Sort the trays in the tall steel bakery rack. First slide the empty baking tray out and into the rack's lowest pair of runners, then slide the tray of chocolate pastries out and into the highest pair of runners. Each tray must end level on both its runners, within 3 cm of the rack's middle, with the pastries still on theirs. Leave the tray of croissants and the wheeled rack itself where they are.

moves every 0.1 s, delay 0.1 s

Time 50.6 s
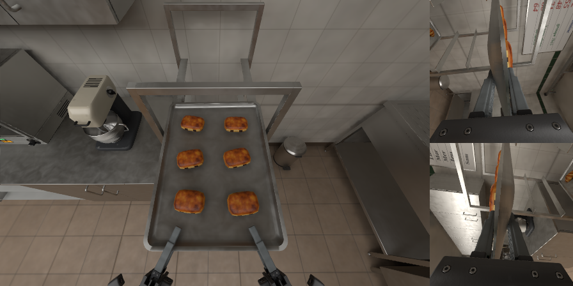C560 R525616251460499592502600502020e549612133 L476616251541496591500400496020e449612134 E500560

R500495504 L500494505
R500495511 L500494512
R500495520 L500494521
R500495530 L500493531
R500494536 L500493537
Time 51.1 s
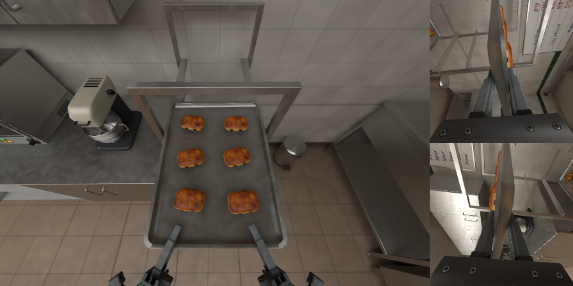C560 R525616254461500592502600501020e549615137 L476617254541497591500400497020e449615138 E500560

R500494541 L500492542
R499493545 L500492546
R499493552504500501500 L500491553506500500500
R499493559 L500491560
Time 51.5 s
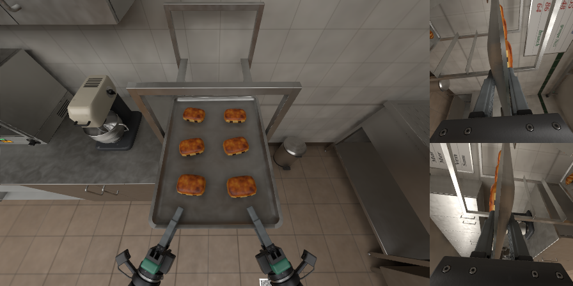C560 R525616267461500592502600501020e550624152 L476617267541498591500400498020e450624152 E500560

R499493565 L500491566
R499493568 L500490569506499500500
R500494568 L501491569
R500495568 L501492568
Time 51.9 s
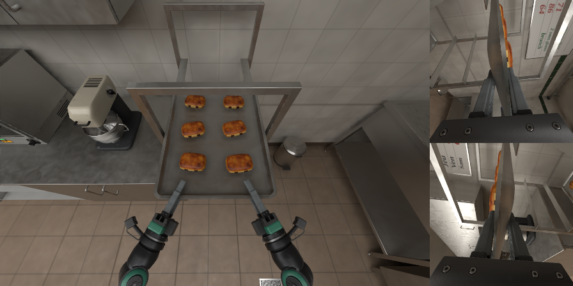C560 R525616288461500592502600501020e550630175 L476617288542498591500400498020e450630175 E500560

R500495567 L501492568
R500496567 L501493568
R500496567503500500500 L501493568
R500496567 L501493567505499499500
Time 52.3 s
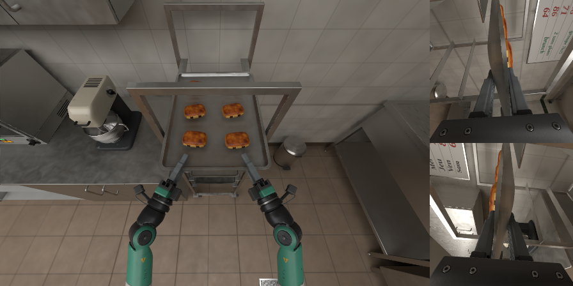C560 R525616311461499592501600501020e550630197 L476616311541498591500400497020e450630197 E500560

R499496565 L501493565
R499496562 L501492562505499500500
R500496554 L501493554
R500498545502500500500 L501494546504499500500
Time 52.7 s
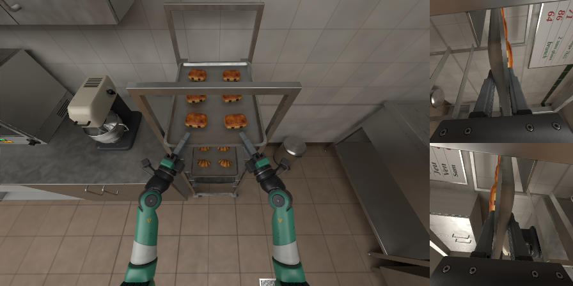C560 R525616332460499592501600501020e550623217 L477616332541498591500400498020e450623218 E500560

R500499535 L501496536
R500500528 L501497528
R499499517 L501495517
R499499508502500500524 L501495507502499500524
